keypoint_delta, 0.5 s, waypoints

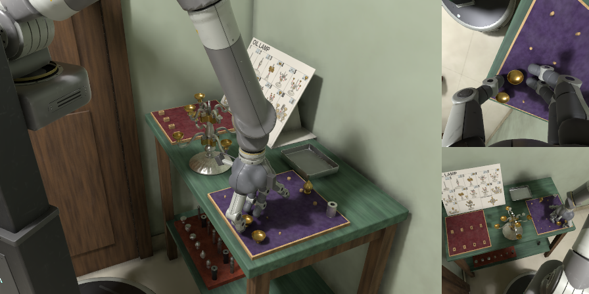R 67 666 772, 0 100 0, 63 0 77, 46, tips 0 -36 176, 30 33 178, 0 33 178, -30 124 157. Base. Camera 712, 0 51 86, 100 1 0

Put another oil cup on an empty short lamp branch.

R500505501497500496503500503t500500500i500500500m500500500r500500500 B500500500
